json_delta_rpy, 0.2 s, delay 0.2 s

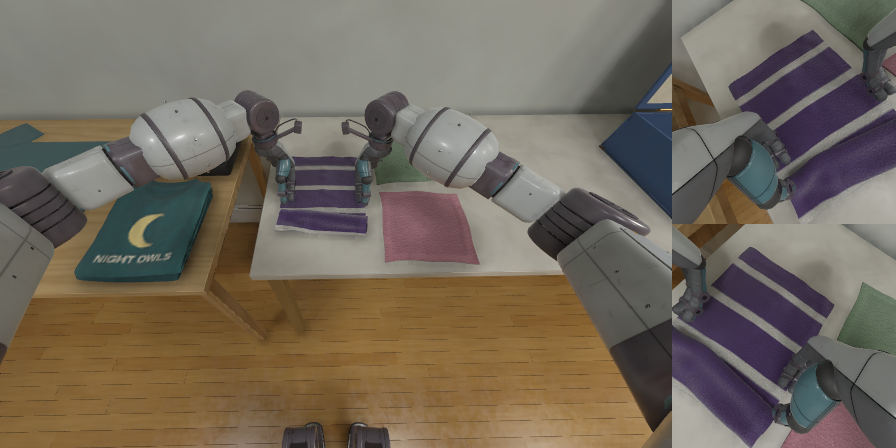R 699 -84 53, -65 4 -76, 76 7 -64, 27, tips 21 34 153, 30 82 154, 6 82 154. L 702 153 55, -64 -4 -77, -77 7 64, 26, tips 21 -35 153, 30 -81 154, 6 -82 154. Base. Head 0 54. Camera 193 0 624, 58 0 -81, 0 -100 0

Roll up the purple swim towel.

{"right": {"position": {"x": 1.0, "y": 0.4, "z": 6.6}, "rotation": {"roll": -0.1, "pitch": -2.8, "yaw": 0.0}, "grip": 0.27, "thumb": {"thumb_x": -0.4, "thumb_y": -1.6, "thumb_z": 0.0}, "middle": {"middle_x": 0.0, "middle_y": 1.1, "middle_z": 0.0}}, "left": {"position": {"x": 0.6, "y": 0.2, "z": 5.6}, "rotation": {"roll": 0.1, "pitch": -2.4, "yaw": 0.0}, "grip": 0.26, "index": {"index_x": 0.0, "index_y": -1.5, "index_z": 0.0}, "middle": {"middle_x": 0.0, "middle_y": -0.9, "middle_z": 0.0}}}
